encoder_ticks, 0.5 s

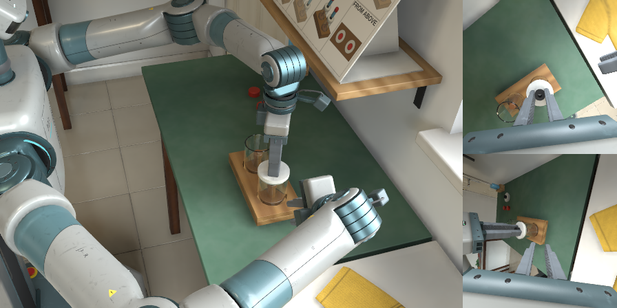R joints 103 68 -93 90 -44 80 -158, 580 -344 944, 0 71 -71, 1 -71 -71, 26. L joints 104 -10 -88 64 103 -96 50, 592 -184 924, 0 0 -100, -43 -90 0, 25. Torso joints 521. Base. Camera 251 -992 1720, 21 72 -66, 96 -27 1
3218,2819,986,3076,1549,2963,249,26,3236,1935,1052,2780,3217,958,2617,25,521,0,0,2048

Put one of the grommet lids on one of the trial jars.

3217,2815,986,3069,1550,2966,247,26,3220,1935,1044,2784,3207,968,2618,1,520,0,0,2048
